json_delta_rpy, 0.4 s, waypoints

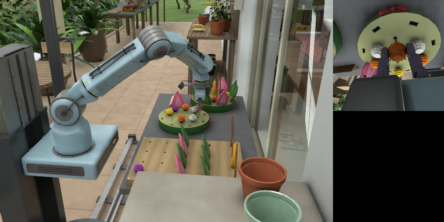R 552 313 68, 0 1 -100, 0 -100 -1, 31. Base. Camera 576 -1049 629, -12 91 -40, 99 13 -1

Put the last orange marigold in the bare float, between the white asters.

{"arm": {"position": {"x": -5.2, "y": 1.1, "z": -18.2}, "rotation": {"roll": 0.5, "pitch": 0.1, "yaw": 0.0}, "grip": 0.40}, "base": {"forward": 0.0, "left": 0.1, "turn_left": 0.0}}
